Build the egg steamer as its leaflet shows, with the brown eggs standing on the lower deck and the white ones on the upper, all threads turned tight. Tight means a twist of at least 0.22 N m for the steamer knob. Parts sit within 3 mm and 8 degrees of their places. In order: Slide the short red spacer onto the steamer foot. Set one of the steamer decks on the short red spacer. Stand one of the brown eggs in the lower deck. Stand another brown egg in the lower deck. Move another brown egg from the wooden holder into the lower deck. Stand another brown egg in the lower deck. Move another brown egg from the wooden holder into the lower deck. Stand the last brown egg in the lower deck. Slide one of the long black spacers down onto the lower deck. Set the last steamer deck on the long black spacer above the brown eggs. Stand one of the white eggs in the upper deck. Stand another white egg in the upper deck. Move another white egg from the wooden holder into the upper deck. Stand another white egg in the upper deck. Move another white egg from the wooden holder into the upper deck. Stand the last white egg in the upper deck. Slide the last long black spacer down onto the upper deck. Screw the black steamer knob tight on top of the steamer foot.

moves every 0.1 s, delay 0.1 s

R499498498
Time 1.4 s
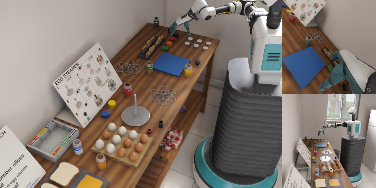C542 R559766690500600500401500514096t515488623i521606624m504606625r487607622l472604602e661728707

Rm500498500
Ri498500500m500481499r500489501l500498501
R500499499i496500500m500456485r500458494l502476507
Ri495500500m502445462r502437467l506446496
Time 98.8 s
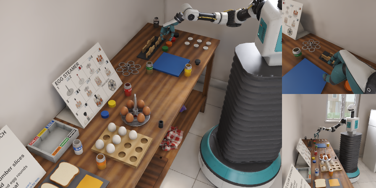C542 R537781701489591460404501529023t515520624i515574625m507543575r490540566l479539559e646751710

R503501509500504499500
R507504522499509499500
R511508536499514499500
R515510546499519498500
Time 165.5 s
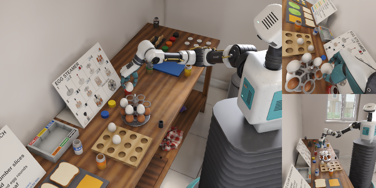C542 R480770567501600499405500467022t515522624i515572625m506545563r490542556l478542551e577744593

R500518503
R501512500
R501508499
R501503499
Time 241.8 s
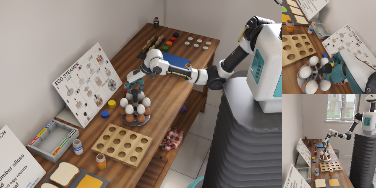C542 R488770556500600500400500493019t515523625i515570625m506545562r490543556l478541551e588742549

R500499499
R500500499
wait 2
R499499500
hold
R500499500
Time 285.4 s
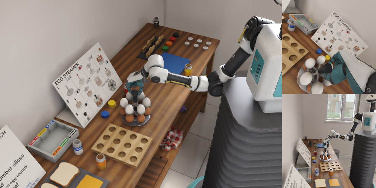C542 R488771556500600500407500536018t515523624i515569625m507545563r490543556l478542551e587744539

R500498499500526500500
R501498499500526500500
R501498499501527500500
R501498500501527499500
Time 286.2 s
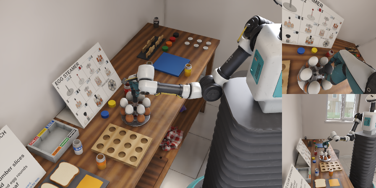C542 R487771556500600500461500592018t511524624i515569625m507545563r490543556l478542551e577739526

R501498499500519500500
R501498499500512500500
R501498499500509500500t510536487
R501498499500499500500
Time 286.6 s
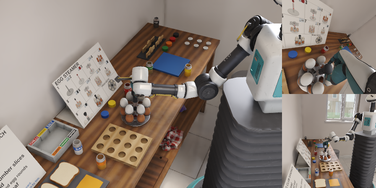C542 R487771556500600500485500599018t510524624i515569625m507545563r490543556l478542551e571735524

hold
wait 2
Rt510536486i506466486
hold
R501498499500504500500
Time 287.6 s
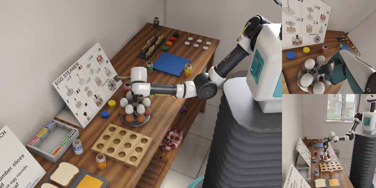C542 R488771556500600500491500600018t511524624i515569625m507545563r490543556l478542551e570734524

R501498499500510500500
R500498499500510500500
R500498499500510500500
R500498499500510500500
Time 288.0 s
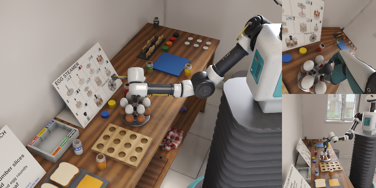C542 R488771556500600500506500600018t511524624i516569625m507545563r490543556l478542551e565731524

R501498499500510500500
R501498499500510500500t513537485
R501498499500510500500
R501498499500507500500
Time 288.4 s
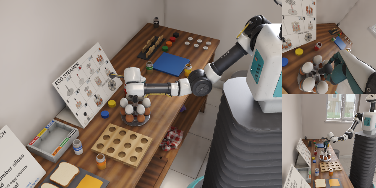C542 R488771556500600500519500598018t511524624i516569625m507545563r490543556l478542551e563728524

R501498499500505500500
R501498499500504500500t514536485
R500498499500504500500
R500498499500504500500
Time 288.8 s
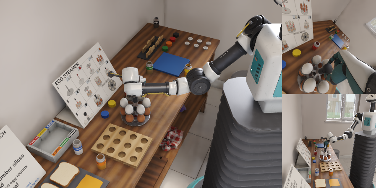C542 R488771556500600500526500597018t511524624i516569625m507545563r490543556l478542551e561727524

R501498499500504501500
R501498499500504501500t515536485
R500498499500504500500
R500498499500504500500
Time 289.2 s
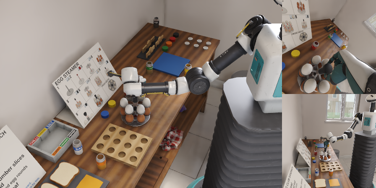C542 R488771556500600501530500595018t512524624i516569625m507545563r490543556l478542551e560726524

R500498499500504500500
R500498499500505500500t516537485i505466487
hold
R501498499500503500500
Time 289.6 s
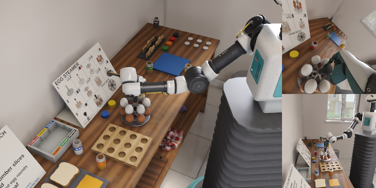C542 R488771556500600501535499594018t512524624i515569625m507545563r490543556l478542551e559724524

hold
R501498499500499500500
hold
hold
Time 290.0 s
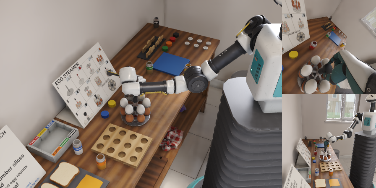C542 R488771556500600501535499594018t515524624i514569625m507545563r490543556l478542551e559724524

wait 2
Rt508523493i503479494
Rt501504499i500496499
Rt500498500i500502500
Rt501496500i500503500
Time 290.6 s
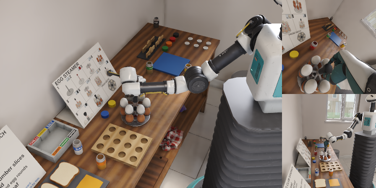C542 R487771556500600501535499594020t514523624i514570626m507545563r490543556l478542551e559724524

Rt501492500i500507500m500500502r500499501l500499501
Rt501490500i501511500m500499506l500499504
Rt500494500i501507500r500498506l500499503
Ri501502500m500500506r500499504l501499505
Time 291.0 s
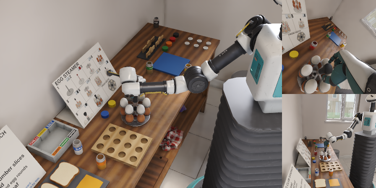C542 R487771556500600501535499594033t515514624i515580626m507544567r490542557l478540553e559724524

R501495499m500500506r501497504l501499504
R501485499t500501501r500499505l501499504
R501476499500497500500
R503470498500489500500t500501500r500501503
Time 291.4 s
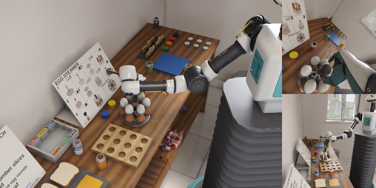C542 R487767556500600501535499594033t515513624i515580626m507544573r490540564l478539558e559724524

R505470497500481500500
R506474497500477500500r500500501
R505481497500476500500m499500501
R504486498501477500500l500500501
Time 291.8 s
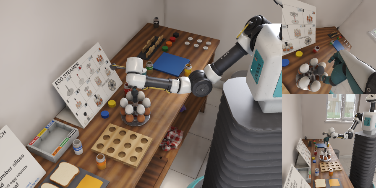C542 R489756555500600500507500600032t515514624i515580626m507544574r490540566l479539559e564729523

R504490498501480500500
R504492497500483500500
R503493497500487500500
R502494498500490501500
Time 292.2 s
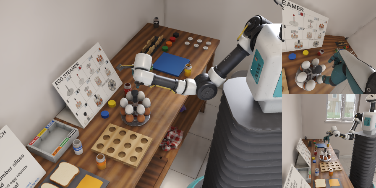C542 R490752555500600501478499598032t515514624i515580626m506544574r490540566l478539560e570733522

R502496499500493500500
R502497499500495500500
R502497499500497500500
hold
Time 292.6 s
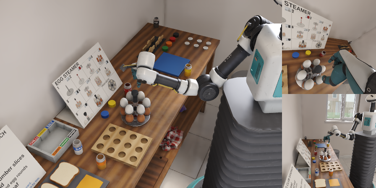C542 R491751554500600501468499595032t515514624i515580626m506544574r490540566l478539560e572735522

R501498499500499500500
hold
hold
hold
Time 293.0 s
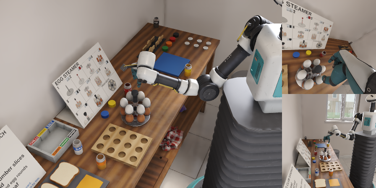C542 R491751554500600500467500594032t515514624i515580626m506544574r490540566l478539560e572735522

hold
hold
hold
hold
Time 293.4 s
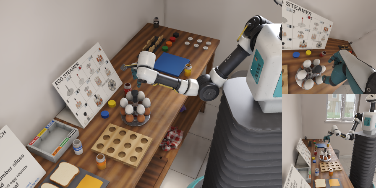C542 R491751554500600500467500594032t515514624i515580626m506544574r490540566l478539560e572735522

hold
hold
hold
hold
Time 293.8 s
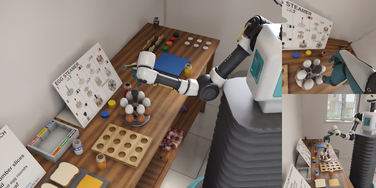C542 R491751554500600500467500594032t515514624i515580626m506544574r490540566l478539560e572735522

done
